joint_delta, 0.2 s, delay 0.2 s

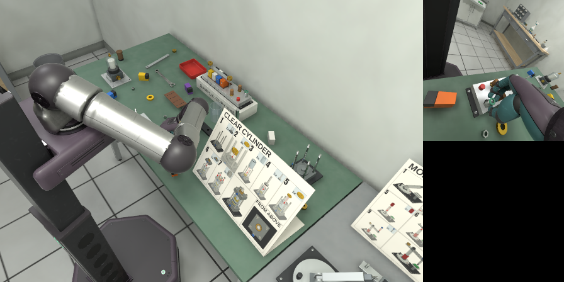R joints 73 111 64 94 107 -70 79, 367 -47 52, -2 4 -100, -43 90 4, 15, tips 10 32 123, 24 62 125, 4 62 125, -10 43 56, -22 41 51. Torso joints 901. Base. Camera -189 -688 1009, 52 40 -75, 61 -79 0

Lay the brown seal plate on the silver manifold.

R474455537533530454496529t504485501i499514500m501514500r500498508l501498506 B500500500
